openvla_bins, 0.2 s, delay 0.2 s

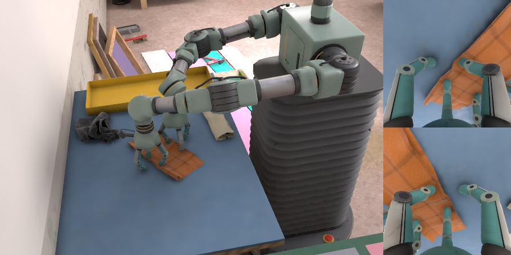R -53 53 1459, 5 79 62, 98 9 -20, 55, tips 0 -35 146, 31 18 147, -32 19 146. L -146 121 1382, 6 78 62, -31 -58 75, 54, tips 0 35 147, 29 -17 147, -31 -18 146. Base. Camera 961, -5 -78 -62

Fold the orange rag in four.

127 129 128 128 128 128 77 128 130 128 126 127 128 129 127 129 129 128 129 128 128 128 69 128 125 128 125 129 128 130 129 128 128 128 128
